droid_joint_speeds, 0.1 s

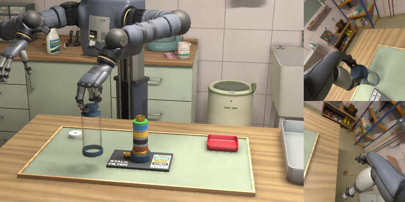R joints 81 15 -72 92 -134 94 -112, 594 8 241, 0 0 -100, 100 0 0, 96, tips 15 -12 123, 21 106 124, 4 106 125, -13 107 122, -28 104 102. L joints 107 60 -112 71 98 -49 4, 658 444 229, 0 0 -100, -99 11 0, 31, tips 15 -24 124, 24 -69 125, 6 -70 125, -10 -43 55, -22 -42 51. Torso joints 746. Base. Camera 1605 1353 693, -77 -55 -33, -58 81 0

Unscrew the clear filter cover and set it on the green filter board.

[0.00, -0.01, 0.00, 0.00, 0.00, 0.00, 0.01, 0.00, 0.000, 0.000, 0.000, 0.000, 0.000, 0.000, 0.000, 0.000, 0.000, 0.000, 0.000, 0.000, 0.000, 0.000, 0.000, -0.42, -0.08, 0.19, -0.25, 0.36, 0.16, -0.72, 0.83, 0.000, 0.000, 0.000, 0.000, 0.000, 0.000, 0.000, 0.000, 0.000, 0.000, 0.000, 0.000, 0.000, 0.000, 0.000, 0.002, 0.000, 0.000, 0.00]
